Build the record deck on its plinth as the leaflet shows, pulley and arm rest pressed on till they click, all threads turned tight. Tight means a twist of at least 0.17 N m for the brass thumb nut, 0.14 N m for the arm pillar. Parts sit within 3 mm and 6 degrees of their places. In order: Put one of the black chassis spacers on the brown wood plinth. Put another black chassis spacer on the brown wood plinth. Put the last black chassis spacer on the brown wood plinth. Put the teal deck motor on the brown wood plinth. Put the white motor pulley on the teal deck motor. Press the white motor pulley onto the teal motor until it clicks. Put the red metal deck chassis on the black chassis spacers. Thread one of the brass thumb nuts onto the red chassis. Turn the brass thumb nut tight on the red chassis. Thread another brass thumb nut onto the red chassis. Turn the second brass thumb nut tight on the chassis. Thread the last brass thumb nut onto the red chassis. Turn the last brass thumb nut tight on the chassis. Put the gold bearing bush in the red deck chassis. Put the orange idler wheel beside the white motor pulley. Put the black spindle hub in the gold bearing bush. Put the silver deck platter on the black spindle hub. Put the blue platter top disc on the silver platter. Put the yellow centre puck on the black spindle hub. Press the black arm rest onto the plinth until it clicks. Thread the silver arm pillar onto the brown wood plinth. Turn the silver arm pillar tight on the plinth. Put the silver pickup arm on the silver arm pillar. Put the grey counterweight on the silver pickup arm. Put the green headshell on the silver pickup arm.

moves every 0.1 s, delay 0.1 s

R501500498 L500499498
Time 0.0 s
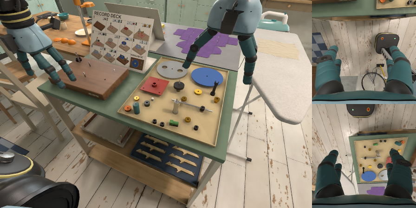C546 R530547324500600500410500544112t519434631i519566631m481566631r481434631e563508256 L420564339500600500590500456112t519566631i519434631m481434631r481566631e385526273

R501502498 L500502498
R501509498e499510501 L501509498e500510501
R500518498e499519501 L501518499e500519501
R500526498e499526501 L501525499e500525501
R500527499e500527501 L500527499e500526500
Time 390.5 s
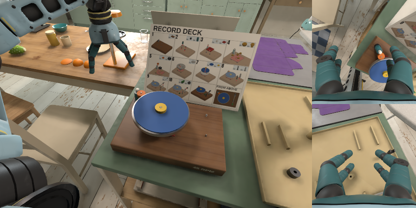C546 R657588329535572559585501448049t518467631i519533631m481533631r481467631e617538221 L457570363500600500595500532112t519566631i519434631m481434631r481566631e405534310

R565502496501506498500
R550505497
R531506498
R515504499
hold
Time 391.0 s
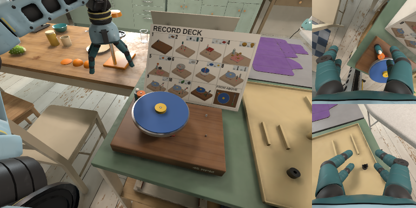C546 R680590327540572557582500443049t518467631i519533631m481533631r481467631e614545232 L457570363500600500595500532112t519566631i519434631m481434631r481566631e405534310

R500499499
hold
hold
R499509499500501500500t500511500i500489500m500489500r500511500
R499519499501503500500t500507499i500490498m500490498r500510498
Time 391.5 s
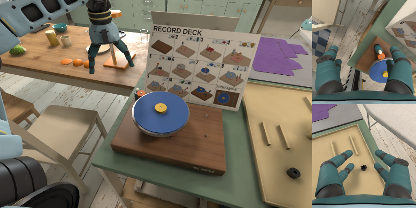C546 R681590328541571557582500442049t518467631i519532631m481533631r481467631e614546233 L457570363500600500595500532112t519566631i519434631m481434631r481566631e405534310

R498528499501504500500t500503500i500496500m500496500r500504500
R498532499t500502500i500498500m500497500r500503500
R498533499500502500500t500511498i500485496m500484496r500516496
R499534499t500504500i500497500m500497500r500503500
R499529499t500507498i500489497m500489497r500511497
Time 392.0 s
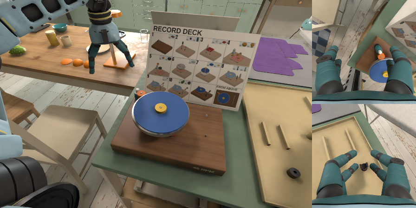C546 R681604328543571556579500439023t518480630i519519629m481518630r481482630e614550234 L457570363500600500595500532112t519566631i519434631m481434631r481566631e405534310

R499523499t500497501i500505502m500505502r500495502
R499513498
hold
hold
hold
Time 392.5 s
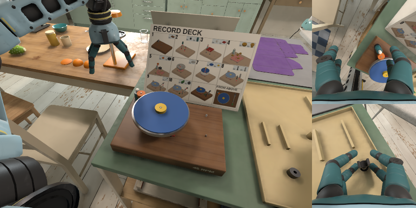C546 R681612328543571556579500439028t518478631i519522631m481521631r481479631e613555236 L457570363500600500595500532112t519566631i519434631m481434631r481566631e405534310

hold
hold
R498499499
R497499499
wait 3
Rt500505500i500494500m500495500r500505500
Rt500510500i500490500
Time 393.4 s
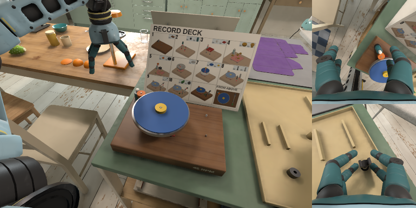C546 R681612328543571556579500439028t518478631i519522631m481522631r481479631e613555236 L457570363500600500595500532112t519566631i519434631m481434631r481566631e405534310

Rt500504500i500495500m500495500r500505500
Rt500504500i500495500m500495500r500505500
Rt501500500i500499500m500499500r500501500
Rt500506498i500491497m500491497r500509497
Rt500502500i500498500m500497500r500503500
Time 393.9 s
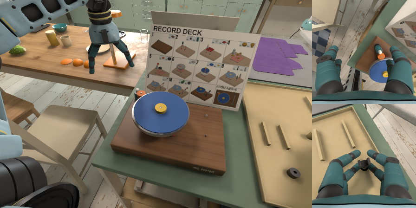C546 R681612328543571556579500439013t519485631i519514631m481515631r481485631e613555236 L457570363500600500595500532112t519566631i519434631m481434631r481566631e405534310

Rt500505498i500491496m500490496r500510496
Rt500509496i500485493m500482492r500518492
Rt500511494i500482490m500479489r500521489
Rt500507497i500489494m500482491r500518491
Rt500500501i500499500m500491496r500510496
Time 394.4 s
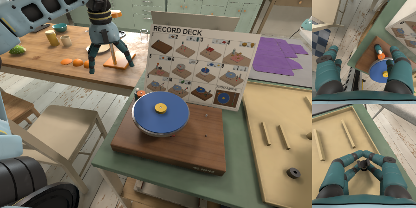C546 R681612328543571556579500439000t519492628i519504627m481512630r481488630e613555236 L457570363500600500595500532112t519566631i519434631m481434631r481566631e405534310

R499497499t500495502i500506503m500498499r500503499
R499488499
R498478498r500503499
R498471498t500503499i500497499m500491497r500508497
R499470498t500508497i500489495m500484494r500515494
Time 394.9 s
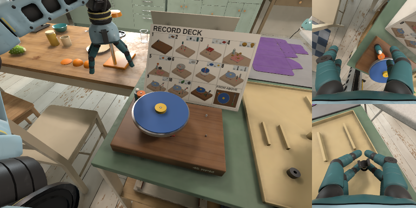C546 R680607328543571556579500439005t519488630i519509629m481514630r481487630e614553235 L457570363500600500595500532112t519566631i519434631m481434631r481566631e405534310

R499479499t500510496i500486492m500481491r500519491
R499489499t500506497i500490494m500483492r500518491
Rt500500501i500499500m500492497r500509497
Rt500495502i500506502m500498499r500503499
Ri500506502
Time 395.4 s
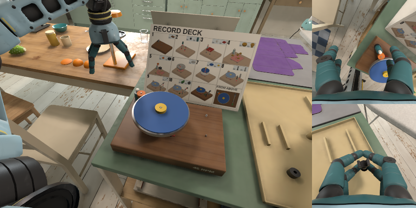C546 R681601328543571556579500439000t519491629i519505628m481513630r481487631e614549234 L457570363500600500595500532112t519566631i519434631m481434631r481566631e405534310

Rm500497499
R497499499t500503499i500497499m500491497r500508497
R487498499t500507497i500490496m500485494r500514494
R474497499500499500500t500509496i500487494m500482492r500517492
R454497498500498500500t500505498i500491496m500484493r500516493
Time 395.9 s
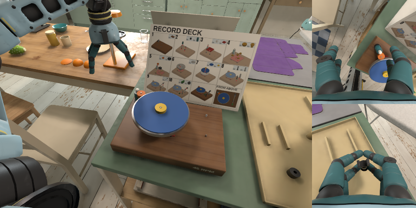C546 R678600328543571556579500439000t519492629i519505628m481512630r481487631e615548233 L457570363500600500595500532112t519566631i519434631m481434631r481566631e405534310

R437498498500497500500t500499500i500501500m500493497r500507497e506484473
R424498498500497500500t500495502i500506502m500498499r500503499e506491476
R419498499500496501500e505499481
R419497499500496501500t500499500i500502501m500495498r500506498e502497489
R419496499500496501500t500505498i500493497m500488495r500512495e500496496
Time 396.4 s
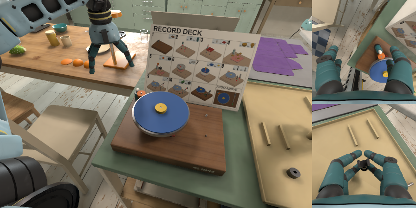C546 R652600327542570558581500442003t519488630i519508629m481514630r481487631e618543222 L457570363500600500595500532112t519566631i519434631m481434631r481566631e405534310

R419496499499496500500t500510496i500487494m500482492r500518492e498494504
R418497499499496501500i500487493m500481491r500519491e497494510
R418498499500496501500t500504498i500494497m500486494r500514493e494493519
R418499499500496501500t500496502i500505502m500496499r500504499
R419499499499496500500t500495502i500507503m500497500r500503499
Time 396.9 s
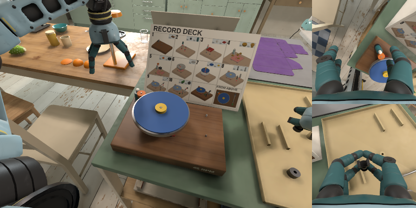C546 R612598327538570560585500447000t519492628i519504627m481513630r481488630e617540223 L457570363500600500595500532112t519566631i519434631m481434631r481566631e405534310

R419499499499496500500i500506502m500497499r500503499
R418497499t500501499i500498499m500491497r500509497e480490542
R418496499500497501500t500506497i500491496m500486494r500514494e474488545
R419494499t500508497i500489495m500485493r500515493
R420493498500498500500i500491496m500485493r500515493
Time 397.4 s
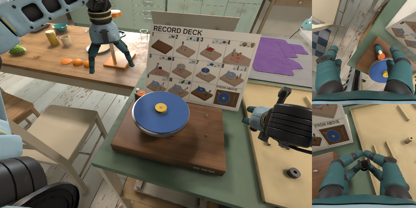C546 R578597326535570562587500451000t519490629i519506628m481513631r481488631e610536239 L457570363500600500595500532112t519566631i519434631m481434631r481566631e405534310

R424494498500498500500t500502500i500497499m500489495r500511495
R431496498t500495502i500506502m500497499r500503499
R445500498
R461503498m500497499r500503499
R478504497t500502499i500497499m500492497r500508497
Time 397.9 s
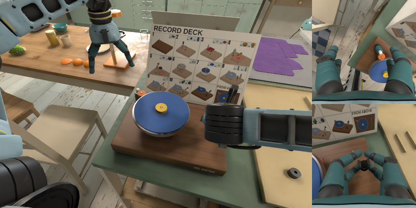C546 R544595326534570562588499453004t519488630i519508629m481513631r481487631e592534258 L457570363500600500595500532112t519566631i519434631m481434631r481566631e406534310

Rt500507497i500491496m500486494r500514494
Rt500509496i500488494m500483492r500517492
Ri500491496m500484493r500516493
Rt500501499i500497499m500489495r500511495
Rt500495502i500506503m500498499r500503499
hold
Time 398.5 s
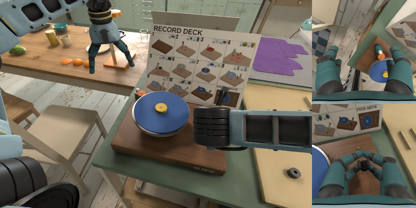C546 R540596325534570563588500453000t519492628i519504627m481512630r481488630e588535261 L457570363500600500595500532112t519566631i519434631m481434631r481566631e406534310

R502499499m500497499
Rt500503499i500496499m500490497r500509497
R502500499t500509496i500488494m500483493r500516493
Rt500510496i500486493m500481492r500518492
Rt500506497i500491495m500483492r500517492
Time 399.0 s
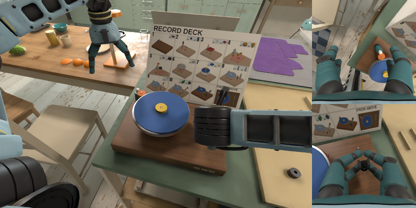C546 R540596325534570563588500453000t519491629i519505628m481513630r481487630e589535261 L457570363500600500595500532112t519566631i519434631m481434631r481566631e406534310

Rt500499501i500501500m500493497r500508497
Rt500495502i500506502m500498499r500503499
R499500495500498500500
R497502489501494501500t500498500i500502501m500495498r500505498
R495505486501493501500t500504499i500495498m500489496r500511496
R496507488501494501500t500509496i500487494m500483492r500517492
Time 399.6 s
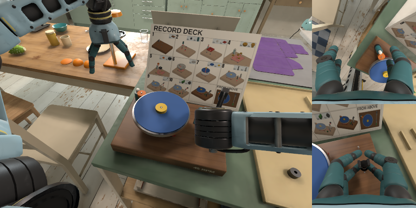C546 R540597324532570564590500455005t519488630i519509629m481514630r481487631e590535260 L457570363500600500595500532112t519566631i519434631m481434631r481566631e406534310

R498509493t500509496i500487493m500481491r500519491
R500509497t500506497i500491496m500483492r500517492
R500507498t500499501i500501501m500492497r500508497
R500504498t500495502i500507502m500497499r500502499
Ri500506502
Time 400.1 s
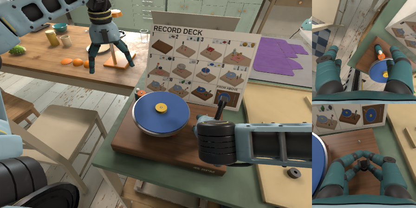C546 R539601321528570566592501460000t519492628i519504627m481513630r481488630e591536260 L457570363500600500595500532112t519566631i519434631m481434631r481566631e406534310

Rt500498500i500502501m500495498r500505498
Rt500504498i500494497m500489495r500512495
Rt500509496i500487494m500483492r500518492
R501501499t500510496i500485493m500480491r500521490
R501503499i500489494m500481491r500520490
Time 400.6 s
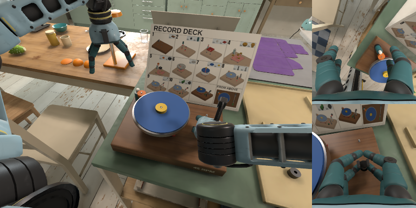C546 R538601321528570566592501460000t519492628i519505627m481512630r481487630e591537260 L457570363500600500595500532112t519566631i519434631m481434631r481566631e406534310

R501505499t500501500i500499499m500489496r500511495
R500507499t500495502i500507503m500498500r500503499
R500509499t500495502
R500510499500499500500i500505502r500503499
R501509499t500502499i500497499m500491497r500509497
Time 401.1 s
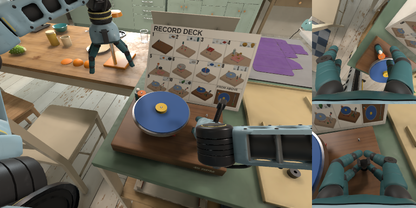C546 R539603322528570566592501460003t519489630i519508629m481513630r481487630e591538261 L457570363500600500595500532112t519566631i519434631m481434631r481566631e406534310

R501508499t500508496i500488494m500484493r500516493e499500501
Rt500511495i500484492m500480491r500520491
hold
Rt500501500i500498499m500489496r500511496
Rt500495503i500507503m500498500r500503500
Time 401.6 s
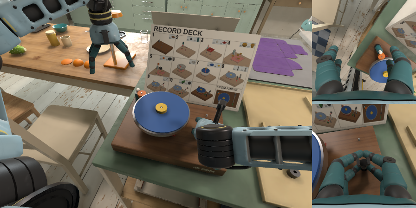C546 R539603322527570566592501461000t519492628i519504627m481512630r481488630e591537261 L457570363500600500595500532112t519566631i519434631m481434631r481566631e406534310

R501505499t500495502
R501502499
R501498499t500503498i500496498m500490497r500510496
R501495499t500509496i500487493m500483493r500517492
R501494499t500511495i500484491m500479490r500521490
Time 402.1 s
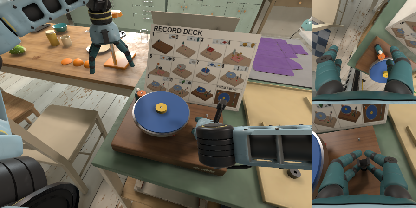C546 R539603321527570566592501461002t519489629i519507628m481513630r481487630e591537260 L457570363500600500595500532112t519566631i519434631m481434631r481566631e406534310

R500494499i500488494
Rt500501500i500498499m500489495r500512495
Rt500495502i500507503m500498499r500503499
Rt500495502
Rm500497499
